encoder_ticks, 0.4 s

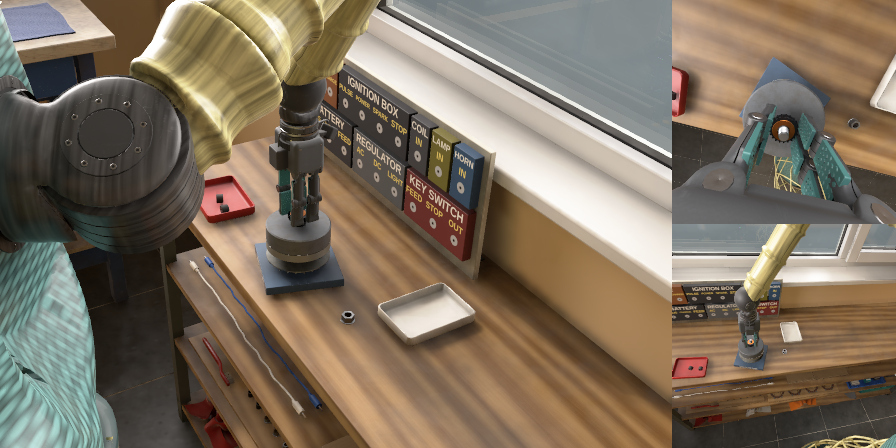R joints 126 36 12 111 -70 -33 -77, 652 -358 131, -1 0 -100, -87 -50 0, 31. Torso joints 771. Base. Camera -564 -397 898, 84 -2 -55, -1 -100 2
3482,2456,2186,3316,1257,1676,1176,31,771,0,0,2048

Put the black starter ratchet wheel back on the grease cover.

3485,2450,2182,3318,1253,1679,1184,44,771,0,0,2048
